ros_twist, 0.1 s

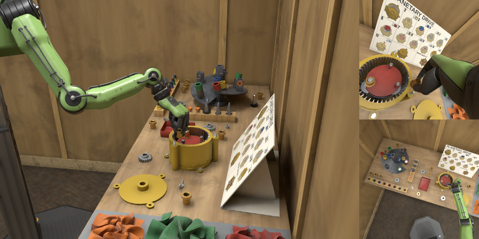R 525 -446 173, 0 0 -100, 53 -85 0, 6, tips 16 32 124, 16 62 125, 7 45 63, -10 44 55. Base. Camera 38 -1501 782, 38 82 -44, 90 -43 -2

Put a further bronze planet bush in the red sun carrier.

twist: {linear: {x: 0.048, y: 0.046, z: -0.030}, angular: {x: 0.00, y: 0.00, z: 0.35}}
gripper: {position: 0.000}
thumb: {thumb_x: -0.011, thumb_y: -0.007, thumb_z: -0.001}
index: {index_x: 0.000, index_y: 0.000, index_z: 0.000}
middle: {middle_x: 0.000, middle_y: 0.000, middle_z: 0.000}
ring: {ring_x: 0.000, ring_y: 0.000, ring_z: 0.000}
cmd_vel: {linear: {x: 0.000, y: 0.000}, angular: {z: 0.00}}
